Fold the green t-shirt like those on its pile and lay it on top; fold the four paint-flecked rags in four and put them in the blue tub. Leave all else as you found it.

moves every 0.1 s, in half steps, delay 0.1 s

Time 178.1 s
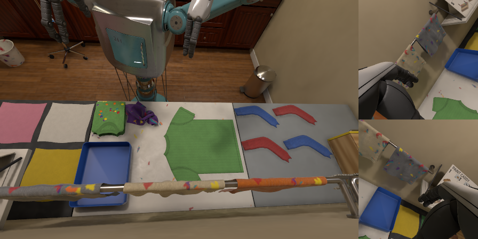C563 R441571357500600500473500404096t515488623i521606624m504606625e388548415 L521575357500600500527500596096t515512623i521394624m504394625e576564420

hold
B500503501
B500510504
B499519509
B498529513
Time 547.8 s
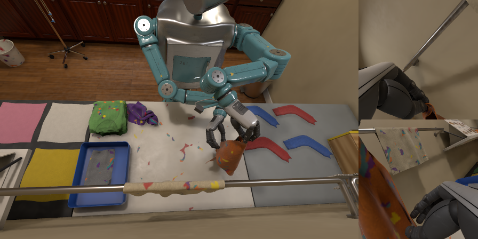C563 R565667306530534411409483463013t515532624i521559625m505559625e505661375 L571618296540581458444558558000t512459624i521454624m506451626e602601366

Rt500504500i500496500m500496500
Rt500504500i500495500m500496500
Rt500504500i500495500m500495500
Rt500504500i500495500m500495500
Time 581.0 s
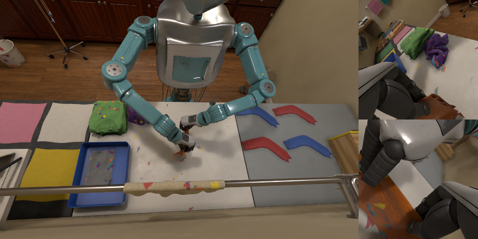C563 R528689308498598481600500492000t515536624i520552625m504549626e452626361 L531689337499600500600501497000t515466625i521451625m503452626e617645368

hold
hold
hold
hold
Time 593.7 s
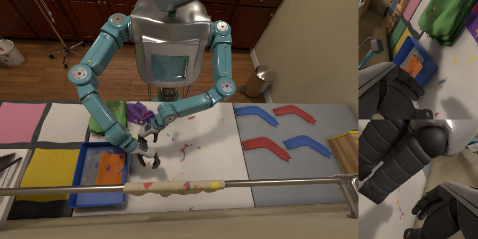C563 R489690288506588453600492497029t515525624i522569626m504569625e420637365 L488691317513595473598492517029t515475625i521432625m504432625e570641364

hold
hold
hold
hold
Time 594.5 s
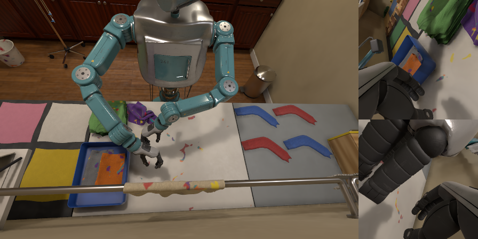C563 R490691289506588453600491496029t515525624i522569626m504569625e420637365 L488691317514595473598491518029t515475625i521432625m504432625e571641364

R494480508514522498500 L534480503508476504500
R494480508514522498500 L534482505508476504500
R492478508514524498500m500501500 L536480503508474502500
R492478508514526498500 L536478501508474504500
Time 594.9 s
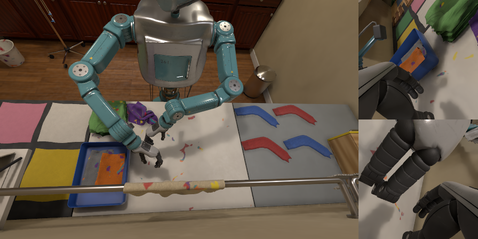C563 R488687290500592461598492480040t515520624i521575626m504575625e418631365 L495687318515597480594492534040t515481625i521426625m504426625e577640364

R494478508516526497500 L536476501508472504500
R494476506516526495500 L538476501508472504500
R492476506516526495500 L538476501510472506500
R492476506516528495500e496472502 L538476501510472508500
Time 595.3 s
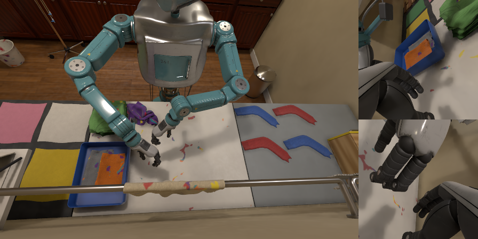C563 R486682292496596472592493461040t515520624i521575626m504575625e417626365 L503682319515598489585493552040t515481625i521426625m504426625e584638365

R492474506516530493500e496472502 L538474501510470508500
R492474506516530493500e496472504 L538474501510468508500
R492472504516530491500 L538472499510468510500
R494474502516530489500 L538474499508470510500
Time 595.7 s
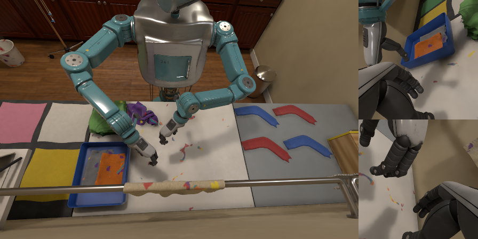C563 R485677294496598483583494444040t515520624i521575626m504575625e417621365 L510677319511599497574494567040t515481625i521426625m504426625e589637366

R494472500514530488500 L536474499508470510500
R492472500514530486500 L536472501510468512500
R492470500514530486500 L534470499508468514500e532488509
R494472500515532484500 L534472497508468514500
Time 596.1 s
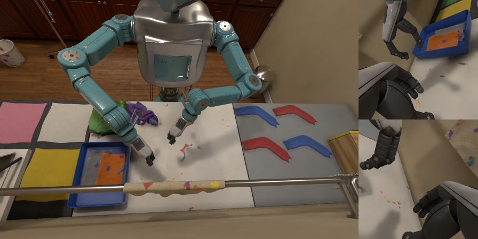C563 R483671294503600495566494425040t515520624i521575626m504575625e416617366 L518671320500600506555495583040t515481625i521426625m504426625e597635368

R494472498513532484500 L536472493507468516500
R492470496513532484500e494478508 L536470491505468516500
R492470498513532482500 L536470489505468518500
R494468498511532480500 L537468485503468518500
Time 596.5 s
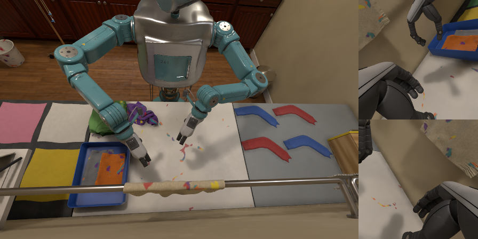C563 R482665294514599503546496411040t515520624i521575626m504575625e414613367 L525665318487599509535496594040t515481625i521426625m504426625e604634371

R494470498511532480500 L537472481503468520500
R492470496509532480500 L535470479501470520500
R492470498507532480500 L535470479501470522500
R494468500507532478500 L533470477501470522500
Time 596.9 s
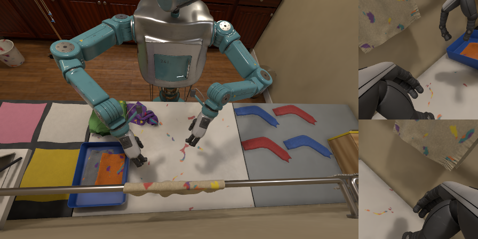C563 R482658294530595505523497403040t515520624i521575626m504575625e411611369 L532658314471595506513498599040t515481625i521426625m504426625e609634374

R494470498505532478500 L531470475499470522500
R494470498505532478500 L529470475497470520500
R496472498503530480500 L527472475497470520500
R496472498501530480500e488484512 L523472475495470520500
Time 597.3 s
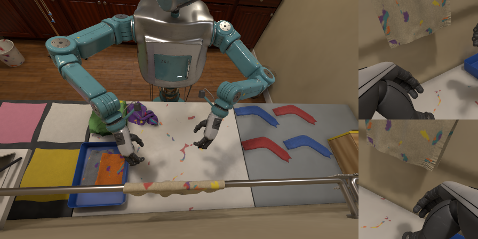C563 R481652293545589499500499400040t515520624i521575626m504575625e408610372 L538652309456590497492499600040t515481625i521426625m504426625e612635377

R496472498499532480500 L519472475495470520500
R496472498497532480500 L517472475493470520500
R498472498497530480500 L515472474493470518500
R500474498497530480500 L511474476493470518500e498496498
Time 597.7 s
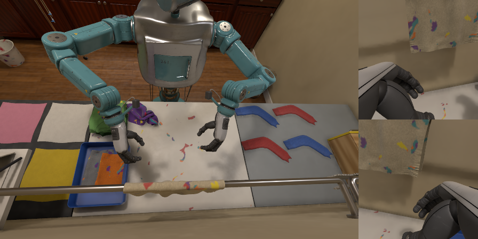C563 R481646292556582487478499403040t515520624i521575626m504575625e406607374 L542646303445582483470500595040t515481625i521426625m504426625e613636377

R500476496495530482500 L507474476493470518500
R504476494493530484500 L507476474491472516500
R506476492493528484500 L505478474492472514500
R510478488493528484500 L505478472492472514500
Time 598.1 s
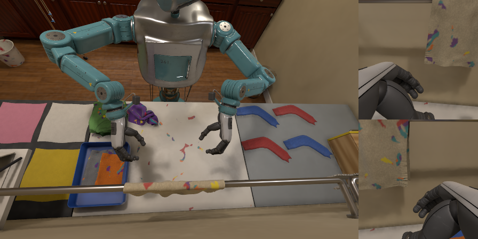C563 R481640291561574471457499410040t515520624i521575626m504575625e406607374 L543640297441574467451500587040t515481625i521426625m504426625e611635376

R512480486492528486500 L505478472490472514500
R514480486492526486500e520492489 L503480472490474514500
R515478484490524488500 L503480472490476512500
R515480484490524488500 L501480472490476510500
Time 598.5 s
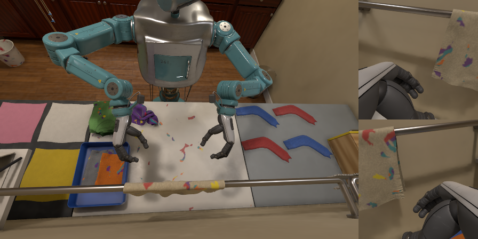C563 R483636288561566457443500418040t515520624i521575626m504575625e409607372 L544636291442566453437500577040t515481625i521426625m504426625e608636374

R515484484492524490500 L501482474490476510500
R512484486492522492500 L499484476490478510500
R508488492494514494500 L501490484494486506500
hold
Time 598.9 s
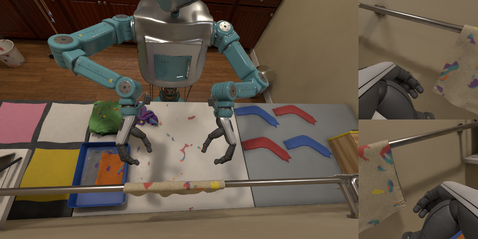C563 R486631284557558442429500430040t515519624i521575626m504575625e416606368 L544631285447558438424500565040t515481625i521426625m504426625e602636371

hold
hold
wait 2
R498502500
hold
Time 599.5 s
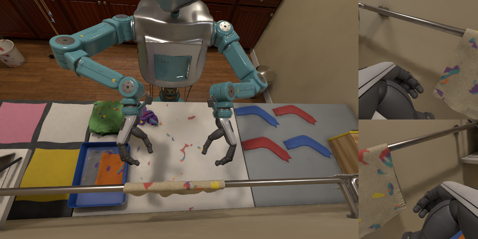C563 R486631284557557441428500430040t515519624i521575626m504575625e416606368 L545631284448557437423500564040t515481625i521426625m504426625e602636371

hold
hold
R492500488 L502500490
R485500473 L505500478
R483502467 L505502470
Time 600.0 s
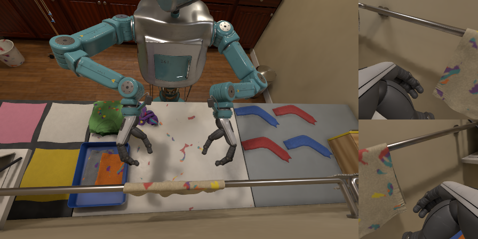C563 R485631282557557441428500430040t515519624i521575626m504575625e416607368 L545631283448557437423500564040t515481625i521426625m504426625e602636370

R485504467 L507502468e492490494
R487504466e508500496 L507502468
R491504466 L505502468
R495504468 L503504470
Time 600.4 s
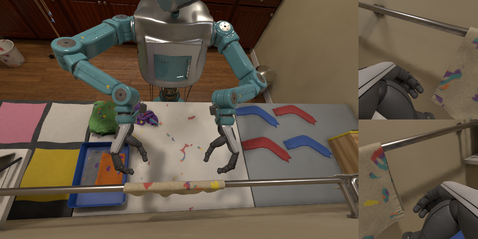C563 R482632275557557441428500430040t515520624i521575626m504575625e417607367 L546631276447557437423500564040t515481625i521426625m504426625e599634369

R497510468 L503508470
R499508470 L503508470
R503510472 L499508472
R509514476 L493512476
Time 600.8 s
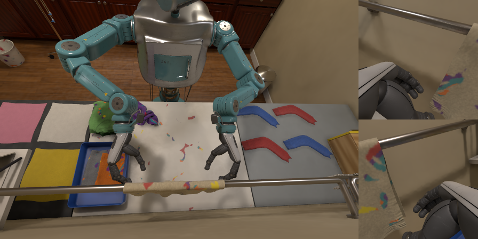C563 R482633269557557441428500430040t515519624i521575626m504575625e421609365 L547633270447557437423500564040t515481625i521426625m504426625e596634368

R517518479 L485518477
R521520481 L481522479
R521520481 L481522481
R517518483 L485518481
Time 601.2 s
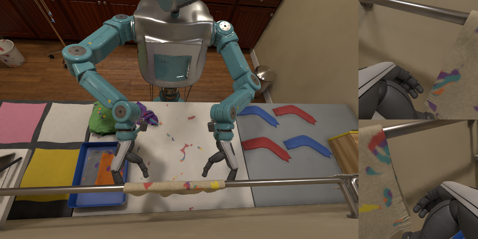C563 R485637264557557441428500430040t515519624i521575626m504575625e425611363 L544636266447557437423500564040t515481625i521426625m504426625e592635366

R514516486 L487514484
R508508492 L492508492
R504502496 L496502498
hold
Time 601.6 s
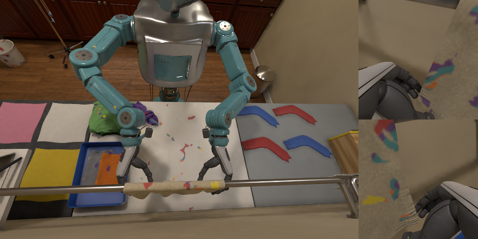C563 R488640261557557441428500430040t515519624i521575626m504575625e430614361 L541639263447557437423500564040t515481625i521426625m504426625e588635365

L500500500
hold
R500500502t500505500i500494500m500495500 Lt500493500i500505500m500505500
L498500502
Rt500505500i500493500m500495500 L498500504t500493500i500505500m500505500
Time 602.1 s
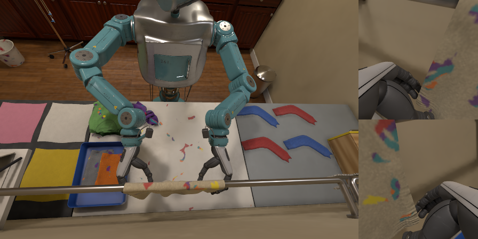C563 R488640262557557441428500430036t515522624i521572626m504572626e430614361 L541639263448557437423500564035t515478625i521428625m504428626e588635365

R500500500t500504500i500493500m500495500 Lt500494500i500505500m500506500
Rt500504500i500493500m500495500 Lt500495500i500505500m500505500
Rt500504500i500493500m500495500 Lt500495500i500505500m500506500
Rt500504500i500493500m500494500 Lt500495500i500505500m500506500
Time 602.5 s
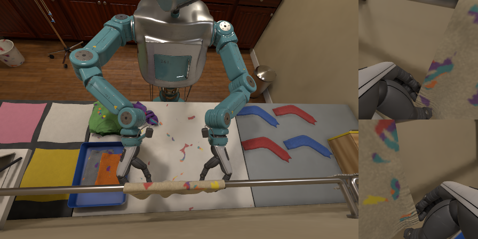C563 R488640262557557441428500430023t515527624i521563626m504566626e430614361 L541639263448557437423500564021t515471625i521434625m504435626e588635365

Rt500504500i500493500m500495500 Lt500495500i500505500m500506500
Rt500504500i500493500m500494500 Lt500495500i500505500m500506500
Rt500505500i500493500m500494500 Lt500495500i500505500m500506500
Rt500505500i500492499m500494500 Lt500495500i500506500m500506500
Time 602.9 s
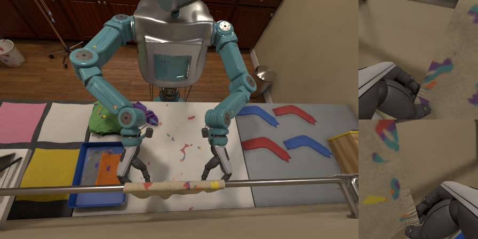C563 R488640262557557441428500430010t516532625i521555626m504558626e430614361 L541639263448557437423500564008t516464625i521441626m504443626e588635365

Rt500505500i500492498m500494500 Lt500495500i500506500m500506500
Rt499505500m500494500 Lt500494500i500506500m500506500
Rt499505500m500494500 Lt499494500i500506500m500506500
Rt500507499i500497499m500494499 Lt499493499i500507498m500505499
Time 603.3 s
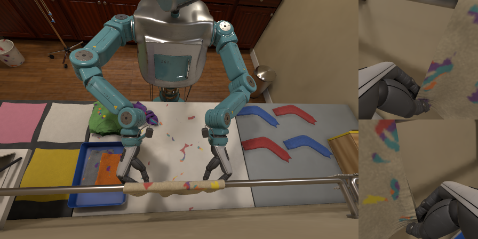C563 R488640262557557441428500430000t515535625i521550625m504551626e430614361 L541639263448557437423500564000t516461626i521446626m504449626e588635365

Rt500508499m500495499 Li500506498m500502499
Rt501510497i500494498 Lt501483494i499512496m500506497
Rt503523492i498485494m501494497 Lt503471487i498519492m501511494
Rt504534484i497477489m501490494 Lt505462479i497526487m501514492
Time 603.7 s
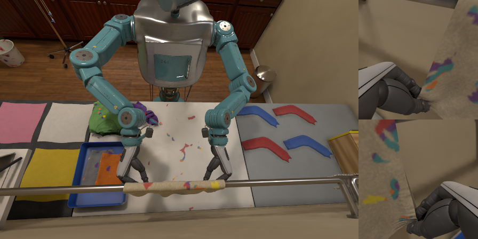C563 R488640262557557441428500430000t514537625i522550626m504547625e430614361 L541639263448557437423500564000t515461626i521448626m504451626e588635365

Rt505538481i495475487m501489493 Lt505461480
hold
hold
R500500500m501489494
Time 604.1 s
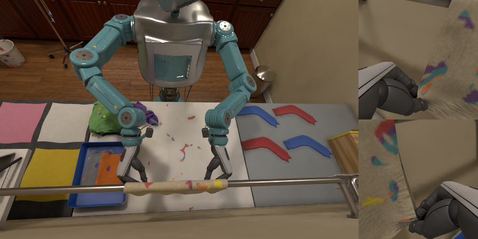C563 R488640262557557441428500430000t512540624i522547625m504547625e430614361 L541639263448557437423500564000t514457625i521448626m506452626e588635365

Li497526487
hold
hold
hold
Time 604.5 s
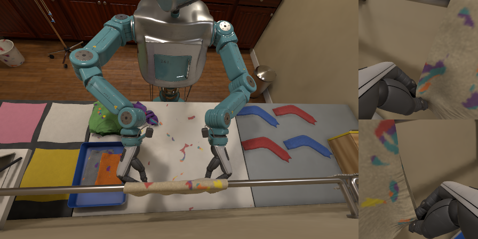C563 R488640262557557441428500430000t512540624i522547625m505547625e430614361 L541639263448557437423500564000t515457625i522448626m506451626e588635365

hold
hold
hold
hold
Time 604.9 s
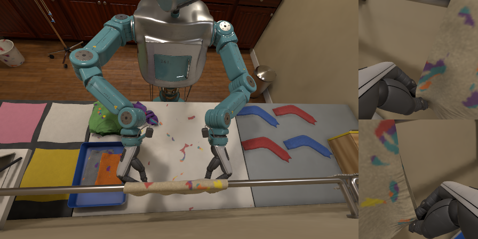C563 R488640262557557441428500430000t512540624i522547625m505547625e430614361 L541639263448557437423500564000t515456624i522448626m506451626e588635365

hold
hold
hold
hold
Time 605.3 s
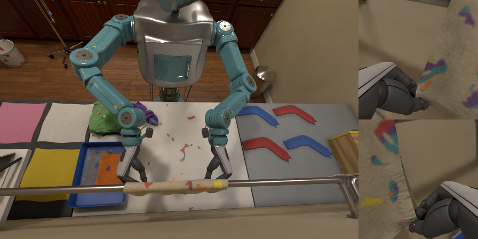C563 R488640262557557441428500430000t512540624i522547625m505547625e430614361 L541639263447557437423500564000t515456625i522448626m506451626e588635365

hold
hold
hold
hold
hold
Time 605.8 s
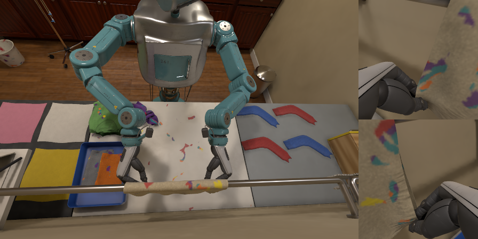C563 R488640262557557441428500430000t512540624i522547625m505547625e430614361 L541639263447557437423500564000t515456625i522448626m506451626e588635365

hold
R500492514e490484506 L502492514
R497484528e478482509 L501484530
R495476538e470482513 L501478540
R497476540e472482513 L501476542
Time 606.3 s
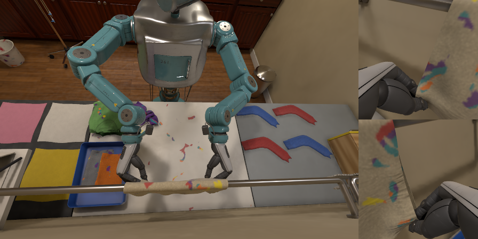C563 R488638265557557441428500431000t512540624i522547625m505547625e426611363 L541637267448557437423500564000t515456625i522448626m506451626e592636366

R497476542 L501478542
R499478544 L501478544e526488507
R498474546502498500500 L498474548502502500500e526488509
R498472548502496500500 L498472550504504500500e524490509
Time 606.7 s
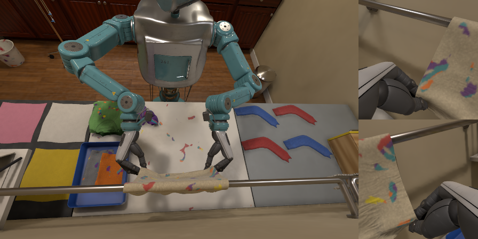C563 R487633274557557441428500431000t512540624i522547625m505547625e420607366 L541632276448557437423500564000t515456625i522448626m506451626e597634368

R498472550504496498500 L498474550504504502500e522494509
R498474550506494498500 L498474550504504504500e522492509
R496472552506494498500 L498474552506506504500
R496472554506494496500 L498474554506506502500
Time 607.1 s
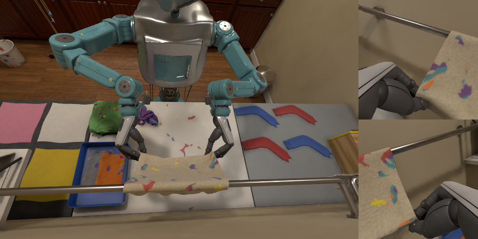C563 R487628284559558444430503429000t512540624i522547625m505547625e416604369 L541627286445557439425497566000t515456625i522448626m506451626e600633369

R498474554506494496500 L498474554506506502500
R498476554504494498500 L498476554506506502500
R498476554504494498500 L498478554506506502500
R496480554506496498500e477482523 L498480554504506502500
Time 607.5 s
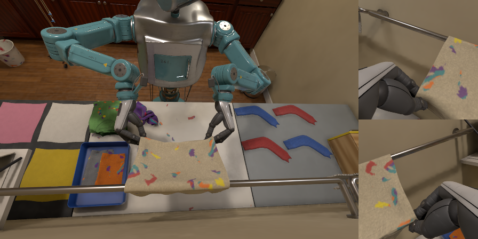C563 R486621297563558449434507426000t512540624i522547625m505547625e408601374 L540621299441559445428493569000t515456624i522448626m506451626e605631371

R498480554506496498500e479480523 L498480552504504502500e516486507
R498482554506496500500 L498482552506504502500
R498482552504494500500 L498482552506504500500
R496484550504496498500 L498484550504504500500
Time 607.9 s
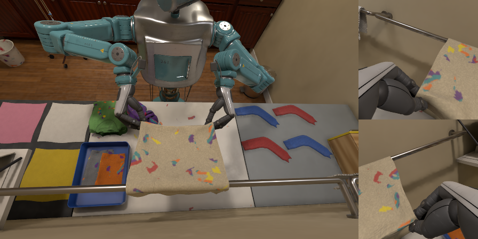C563 R486617308565560453436510424000t512540624i522547625m505547625e404598379 L540617310439560448430490571000t515456624i522448626m506451626e607629373

R498486546504496498500 L498486548504504500500
R499488544506496500500 L498488546504504502500
R499490542506496500500 L499490542504504502500e514478508
R499490538504496500500 L499490536504504500500e522468513
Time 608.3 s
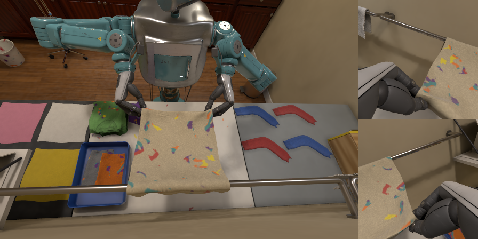C563 R485614318567561457438513422000t512540624i522547625m505547625e401597382 L539614320437560451432487573000t515456624i522448626m506451626e609626374

R499494524 L499494524
hold
L500500500
hold
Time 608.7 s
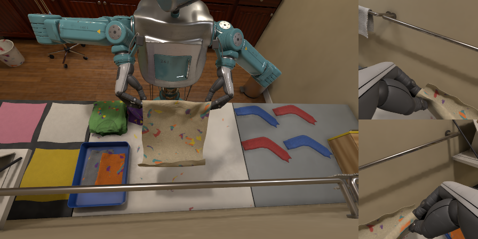C563 R485614322567561458439514422000t512540624i522547625m505547625e400596383 L539614324436561453433487573000t515456624i522448626m506451626e611623375

hold
hold
R500500500
hold
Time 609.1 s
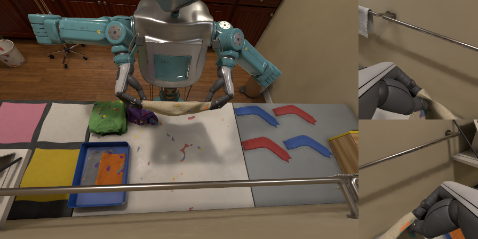C563 R485614322567561458439514422000t512540624i522547625m505547625e400596383 L539613324436561453433487573000t515456624i522448626m506451626e611623375

hold
hold
hold
hold
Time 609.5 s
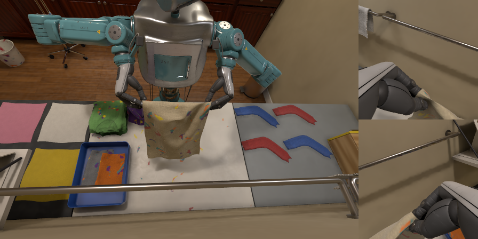C563 R485614322567561458439514422000t512540624i522547625m505547625e400596383 L539613324436561453433487573000t515456624i522448626m506451626e611623375

hold
hold
hold
hold
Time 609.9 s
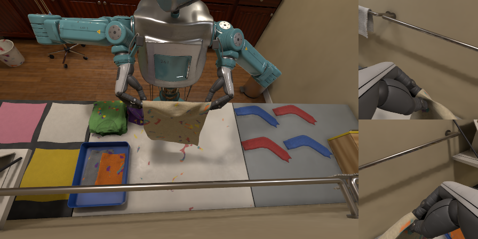C563 R485614322567561458439514422000t512540624i522547625m505547625e400596383 L539613324436561453433487573000t515456624i522448626m506451626e611623375

hold
hold
hold
hold
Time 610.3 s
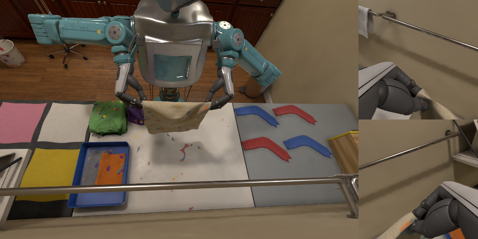C563 R485614322567561458439514422000t512540624i522547625m505547625e400596383 L539613324436561453433487573000t515456624i522448626m506451626e611623375

hold
hold
hold
hold
